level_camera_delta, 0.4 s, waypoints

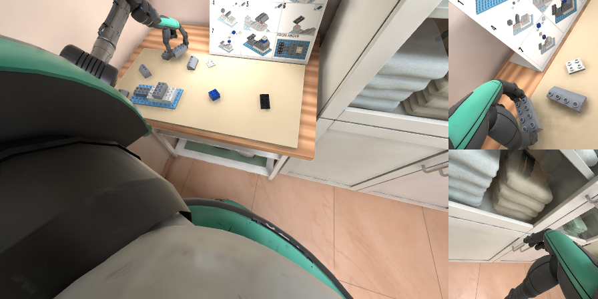R 562 350 119, 0 100 -1, 69 1 72, 96, tips 15 -12 123, 21 106 124, 4 106 125, -13 107 122, -28 104 102. L -227 412 686, 0 100 0, -69 0 -72, 57, tips 15 -10 125, 24 -82 125, 6 -83 125, -10 -40 59, -21 -40 54. Base. Camera 465, -7 90 44, 100 8 0

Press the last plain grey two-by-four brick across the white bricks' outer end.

R500500500t500500500 L500485494500498500485t504456488i498525496m499522494r499499497l500499498
